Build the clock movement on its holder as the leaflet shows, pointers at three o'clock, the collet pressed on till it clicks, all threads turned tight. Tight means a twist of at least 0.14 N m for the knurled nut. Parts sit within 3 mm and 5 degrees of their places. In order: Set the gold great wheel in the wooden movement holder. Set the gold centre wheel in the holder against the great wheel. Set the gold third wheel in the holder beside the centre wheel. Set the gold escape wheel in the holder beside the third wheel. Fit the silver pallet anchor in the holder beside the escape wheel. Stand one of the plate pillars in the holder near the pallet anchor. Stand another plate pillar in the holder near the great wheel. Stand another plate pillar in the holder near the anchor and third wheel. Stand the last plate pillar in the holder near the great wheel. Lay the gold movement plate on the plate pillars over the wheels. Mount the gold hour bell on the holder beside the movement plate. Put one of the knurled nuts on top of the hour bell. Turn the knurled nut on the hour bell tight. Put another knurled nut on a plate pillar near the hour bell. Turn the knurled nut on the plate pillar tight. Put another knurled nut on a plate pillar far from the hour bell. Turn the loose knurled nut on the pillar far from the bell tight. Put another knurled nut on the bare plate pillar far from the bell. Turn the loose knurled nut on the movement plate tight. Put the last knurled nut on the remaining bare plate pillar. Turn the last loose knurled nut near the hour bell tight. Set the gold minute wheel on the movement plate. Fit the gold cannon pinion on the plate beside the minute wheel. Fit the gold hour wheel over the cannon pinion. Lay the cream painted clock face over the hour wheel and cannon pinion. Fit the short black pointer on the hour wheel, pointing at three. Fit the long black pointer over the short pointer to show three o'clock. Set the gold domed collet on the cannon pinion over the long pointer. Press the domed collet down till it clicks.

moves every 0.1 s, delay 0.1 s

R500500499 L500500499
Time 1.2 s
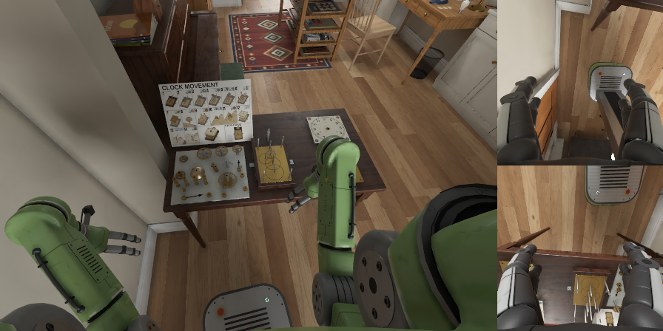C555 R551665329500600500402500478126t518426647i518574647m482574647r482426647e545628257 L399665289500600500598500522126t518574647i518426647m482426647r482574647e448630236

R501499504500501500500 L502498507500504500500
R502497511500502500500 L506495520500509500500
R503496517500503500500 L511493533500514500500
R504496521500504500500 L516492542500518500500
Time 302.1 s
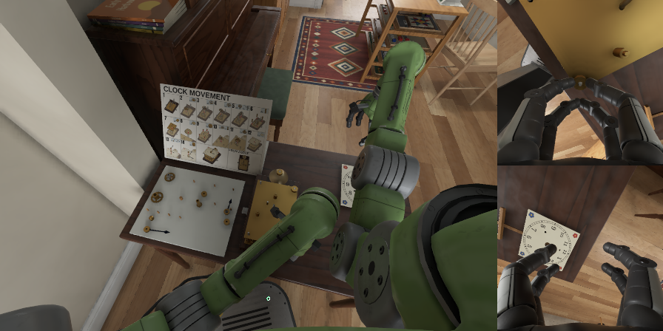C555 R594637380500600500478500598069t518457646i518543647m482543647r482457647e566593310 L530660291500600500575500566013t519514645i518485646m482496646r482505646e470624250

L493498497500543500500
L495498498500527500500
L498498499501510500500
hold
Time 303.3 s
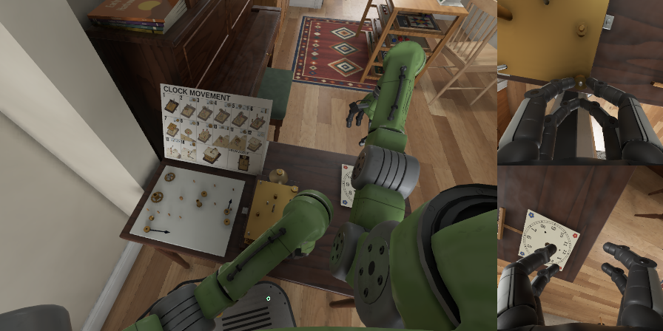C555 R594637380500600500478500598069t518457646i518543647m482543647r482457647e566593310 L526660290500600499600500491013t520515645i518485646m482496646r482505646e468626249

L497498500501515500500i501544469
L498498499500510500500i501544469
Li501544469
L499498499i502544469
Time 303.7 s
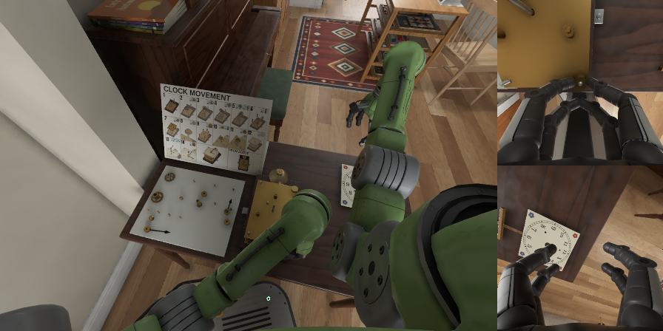C555 R594637380500600500478500598069t518457646i518543647m482543647r482457647e566593310 L526660290500600499597500474013t520514645i518485646m482496646r482505646e467625248

Li502544469
Li502544469
Li502544469
Li502544469
L499497499i502544469
Li502544469
Li502544469
Li502544469
Li503544469
R500499498 Lt499483492i502525487m500525485r500475485
R503499497 L499497499t500499500i500501500m500501500r500499500
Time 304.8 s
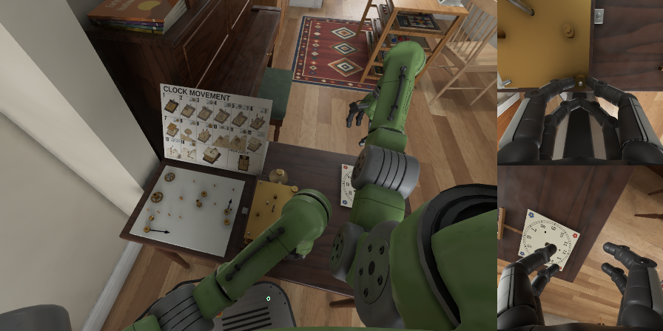C555 R594637380500600500478500598069t518457646i518543647m482543647r482457647e566593310 L526660290500600499597500474014t520515645i518485646m482496646r482505646e467625248

R505499496 Lt500501500i500499500m500499500r500501500
R506498496 Lt500501500i500499500m500499500r500501500
R506499496 Lt500501499i500499499m500499499r500501499
R506499497 Lt500502499i500499499m500499499r500502499
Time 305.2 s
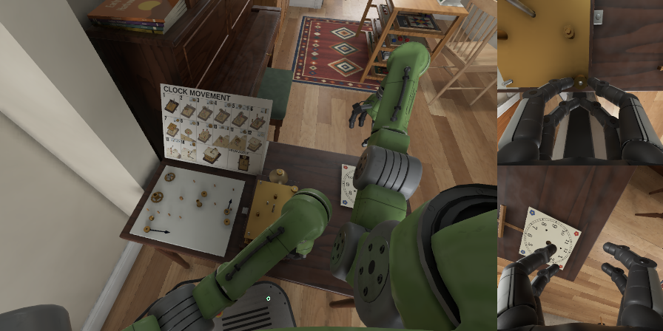C555 R597637379500600500478500598069t518457646i518543647m482543647r482457647e567593310 L526660290500600500597500474019t520517646i518482647m482493647r482507646e467625248

R506499497 Lt499508500i500493500m500489500r500511500
R506498496 Lm500486501r500514501
R505498496 L499495499t499504501i500496501m500488501
R505499496 L499488499t499499500i500500501m500493500
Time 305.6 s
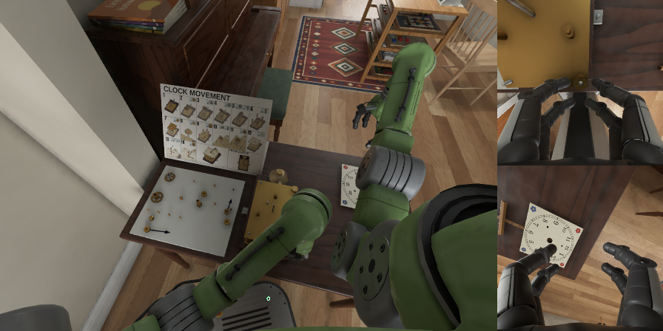C555 R600637378500600500478500598069t518457646i518543647m482543647r482457647e568593310 L526659290500600500596500474032t519525646i518477646m482482647r482518647e467625248

R506499496 L499482499i500501500r500503500
R507499496 L499479498
R507498496 L494482503501494500500t500499501
R508498496 L483489511500483500500
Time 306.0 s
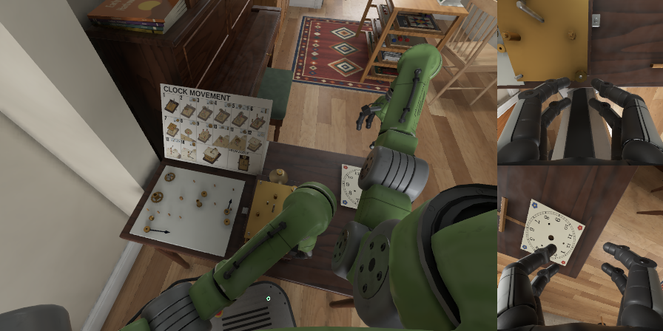C555 R603638377500600500478500598069t518457646i518543647m482543647r482457647e570593309 L525652290500600500597500475030t518523646i518477647m482478647r482522647e467618248

R509498496 L472493519500473500500
R509499496 L466493524500467500500
R508499495 L463493527500464500500
R509499495 L462493528500463501500
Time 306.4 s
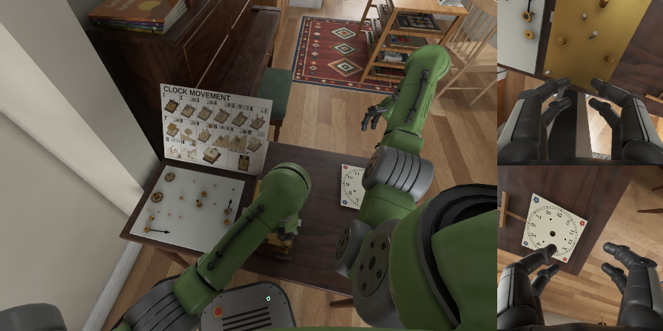C555 R607637375500600500478500598069t518457646i518543647m482543647r482457647e572593309 L513649299500600500599500516029t518522647i518477647m482478647r482522647e462614248

R509499495 L462492528500463501500
R509499495 L461492530501463501500
R509498495 L461493531501463501500
R509498495 L461492531501463500500
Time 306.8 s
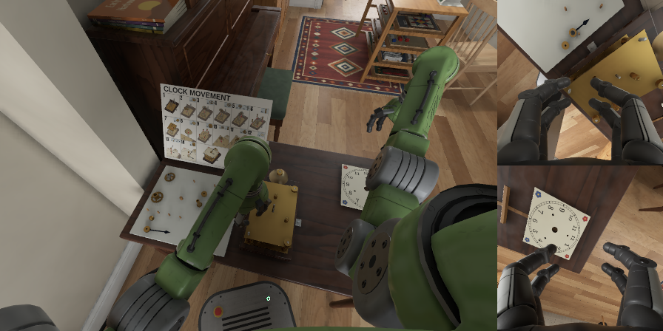C555 R611637374500600500478500598069t518457646i518543647m482543647r482457647e574593309 L497646313500600500575500566029t518522647i518477647m482478647r482522647e458609251

R509499495 L460492531500463500500
R507499496 L459492532500463501500
R506499497 L458492532501463501500
R505499497 L457492533501463501500
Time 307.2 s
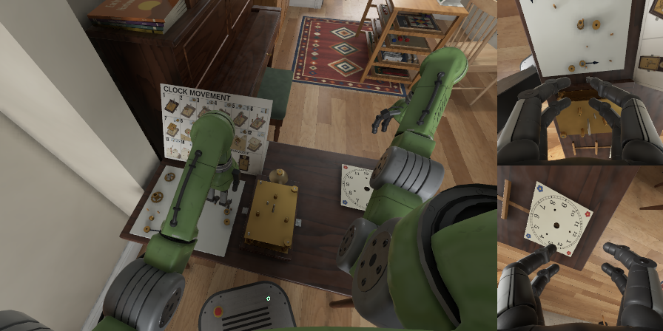C555 R615637373500600500478500598069t518457646i518543647m482543647r482457647e576593308 L480643327500600499528501596029t518522647i518477647m482478647r482522647e456607257

R504499496 L457493533501463501500
R504498496 L456492533501463501500
R505498496 L455492532501463501500e489491527
R505499497 L454492532501463500500e487491530
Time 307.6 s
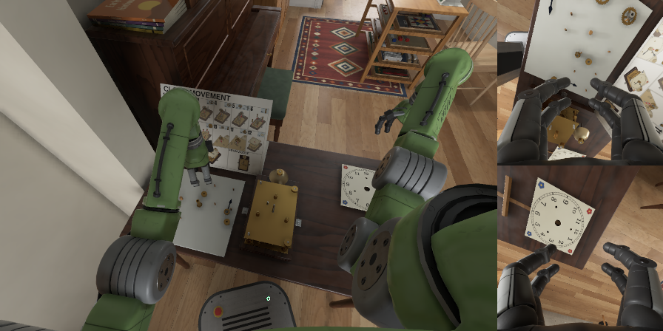C555 R617637371500600500478500598069t518457646i518543647m482543647r482457647e577593308 L461640341500600499473501596029t518522647i518477647m482478647r482523647e452602267

R504499497 L454492532501463500500
R504498497 L454492532501463501500
R505499497 L460494527501468501500
R505499497 L471498518502477501500
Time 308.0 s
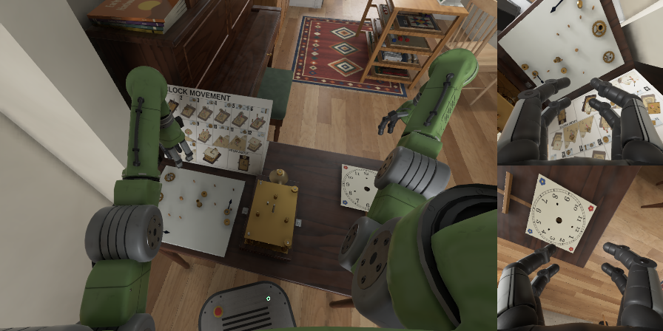C555 R620637371500600500478500598069t518457646i518543647m482543647r482457647e578593307 L441637355500600498426501567029t518522647i518477647m482478647r482523647e446596280

R503499496 L483501510502487501500
L493501503501495501500
hold
hold
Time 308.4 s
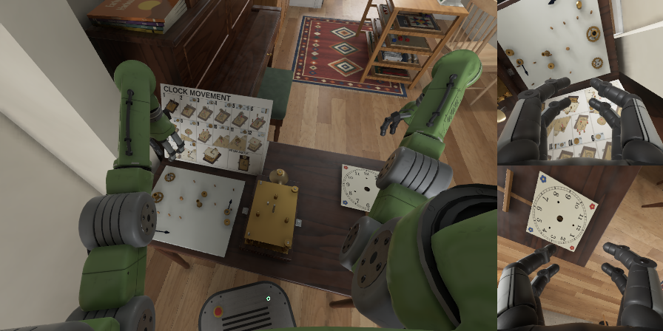C555 R621637370500600500478500598069t518457646i518543647m482543647r482457647e579593307 L435637359500600499416500553029t518522647i518477647m482478647r482523647e443594285

hold
hold
hold
R498498499 L500501499
hold
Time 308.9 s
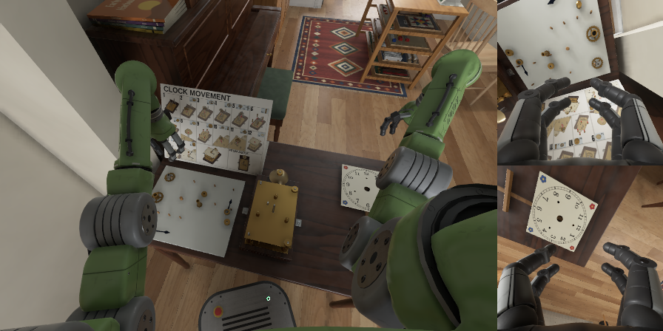C555 R621637370500600500478500598069t518457646i518543647m482543647r482457647e579593307 L435637359500600500416500554029t518522647i518477647m482478647r482523647e443594285

hold
hold
B500504500
B502516499
B504532498
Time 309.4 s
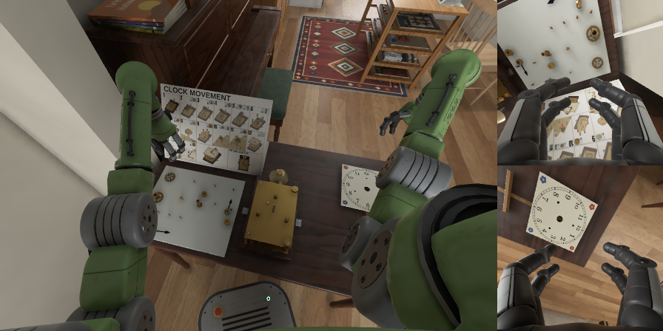C555 R620637370500600500478500598069t518457646i518543647m482543647r482457647e578592307 L435638359499600500416500554029t518522647i518477647m482478647r482523647e442595285

B505545497
R491495498 B505551497
B505549497
B505541497
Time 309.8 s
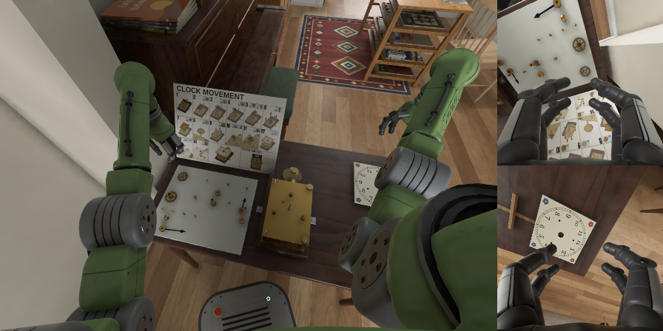C555 R619637370500600500478500598069t518457646i518543647m482543647r482457647e577592307 L434638359500600499416500554029t518522647i518477647m482478647r482523647e441595285

B503528498
hold
Lt500504500
Lt500504500
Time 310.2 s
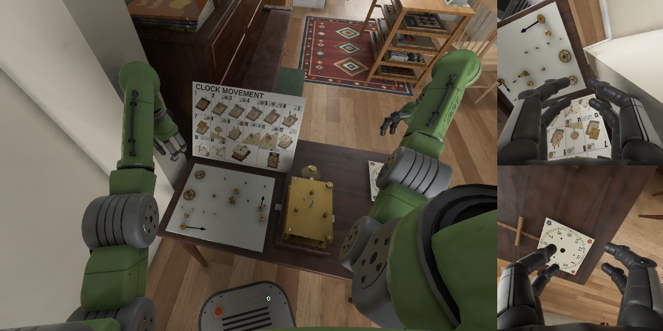C555 R622637370500600500478500598069t518457646i518543647m482543647r482457647e581593308 L437638359499600500416500554026t518520647i518477647m482478647r482523647e446595285

Lt500501500
hold
hold
hold
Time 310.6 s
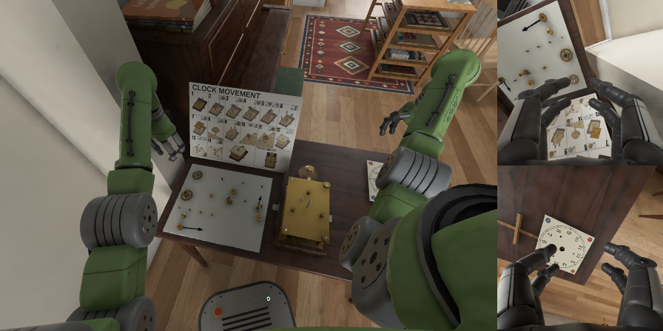C555 R620638370500600500478500598069t518457646i518543647m482543647r482457647e578593307 L435638359499600500416500554030t518523647i518477647m482478647r482523647e442595285

hold
R501500499 L502500498500498500500
L509504495500489500500
L516509491500478500500
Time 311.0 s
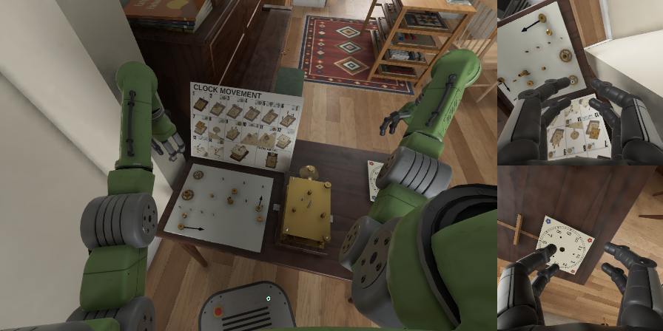C555 R620637370500600500478500598069t518457646i518543647m482543647r482457647e579593307 L435638359499600500415500553029t518523647i518477647m482478647r482523647e443595285

R498498498 L523513486501467500500
L528517483501460500500e511508482
Re500499501 L531519481500458499500e512514484
L532518480500457499500
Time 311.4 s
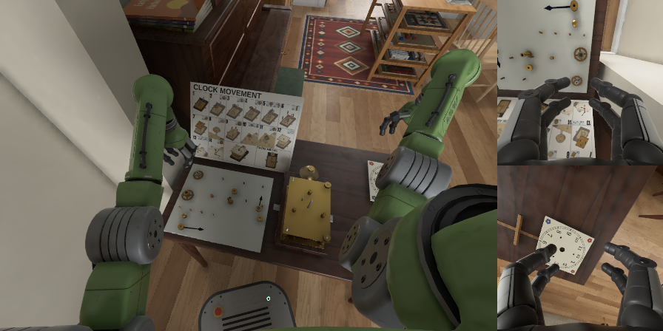C555 R620637370500600500478500598069t518457646i518543647m482543647r482457647e579593307 L445643354499600500401499511029t518523647i518477647m482478647r482523647e447597278

L532518479500457500500
L532518479500457499500
L532519477500456499500
L532519476500456499500
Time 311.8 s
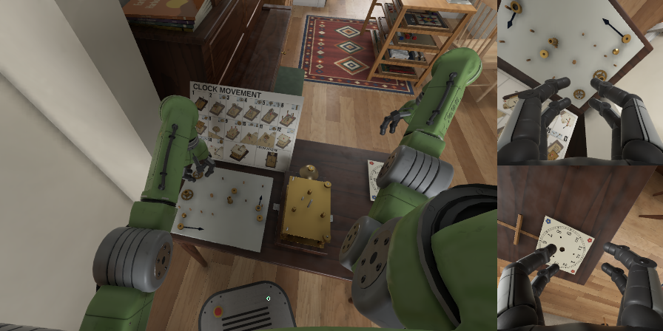C555 R620637370500600500478500598069t518457646i518543647m482543647r482457647e579592307 L459651346499600500414499449029t518523647i518477647m482478647r482523647e451599269

L533518475500457499500
L534518475500457499500
L535519475499457499500
L536519475499457499500
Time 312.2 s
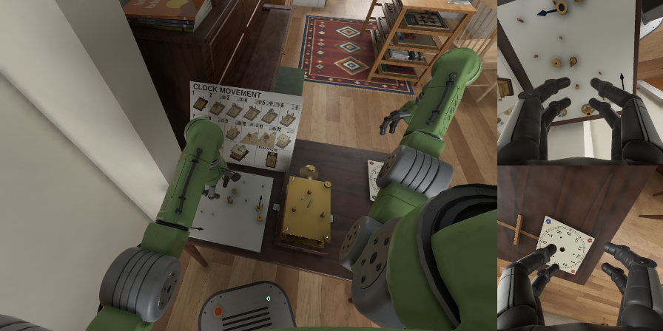C555 R620637370500600500478500598069t518457646i518543647m482543647r482457647e579592308 L474659336499600500463500407029t518523647i518477647m482478647r482523647e455605261

L538518474500457499500
L539518474500456499500
L539518475500457499500
L538518476500459500500
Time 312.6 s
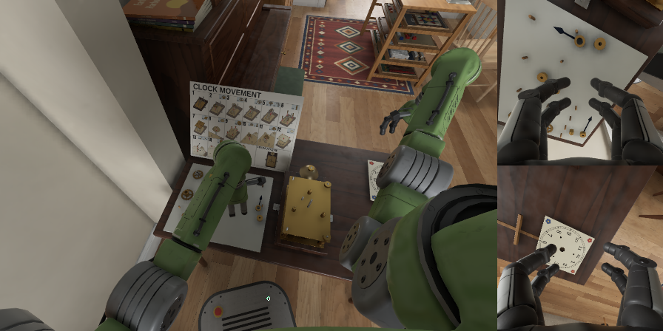C555 R620637370500600500478500598069t518457646i518543647m482543647r482457647e578592308 L491667325500600500527500404029t518523647i518477647m482478647r482523647e458607255

L532514480500465499500
L524511485500474499500
L513510492500486499500
L504510497500495499500
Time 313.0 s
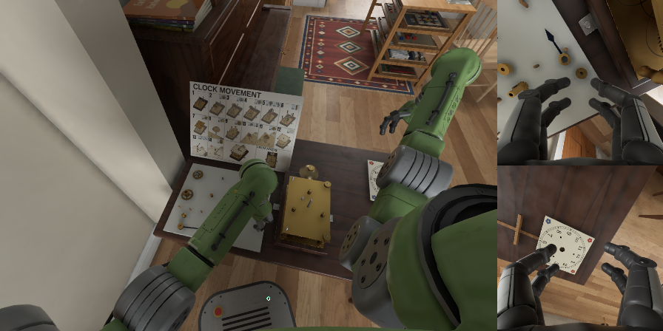C555 R620637370500600500478500598069t518457646i518543647m482543647r482457647e578592308 L505674317499600500571500429029t518523647i518477647m482478647r482523647e461608254

L499507498
hold
hold
hold
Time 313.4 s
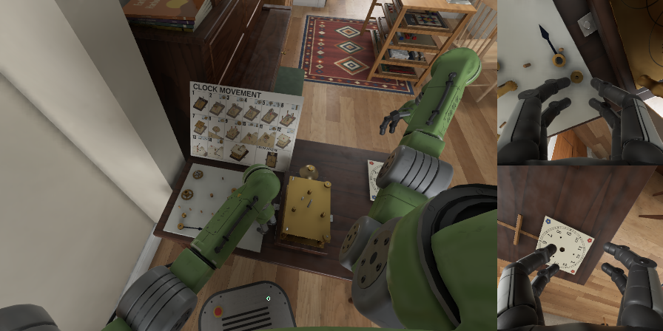C555 R620637370500600500478500598069t518457646i518543647m482543647r482457647e578592308 L506677316500600500574500433029t518523647i518477647m482478647r482523647e461609254

L499504501500495500500
L498508503500490500500
L498510503500492500500
L499509501
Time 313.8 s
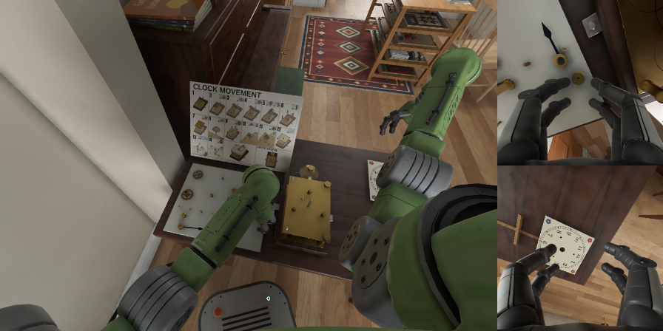C555 R620637370500600500478500598069t518457646i518543647m482543647r482457647e578592308 L506679317500600499579500438029t518523647i518477647m482478647r482523647e461609254

L499506499
L499502498501500500500
hold
hold
